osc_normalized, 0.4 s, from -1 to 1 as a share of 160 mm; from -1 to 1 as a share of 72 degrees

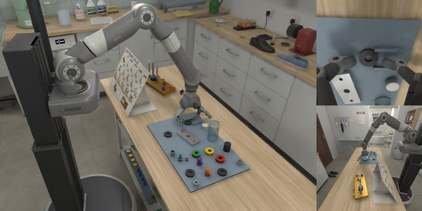R 634 70 27, -1 0 -100, 97 23 -1, 52, tips 0 -39 161, 30 125 157, 0 36 163, -30 125 157. Base. Camera 268 -1061 936, 14 81 -57, 99 -17 0

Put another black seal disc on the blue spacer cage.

[0.003, 0.002, -0.083, 0.001, -0.004, -0.007, 0.34, 0.000, 0.021, -0.012, 0.000, 0.000, 0.000, 0.000, -0.016, -0.005, 0.000, 0.000, 0.000, 0.000, 0.000, 0.000]
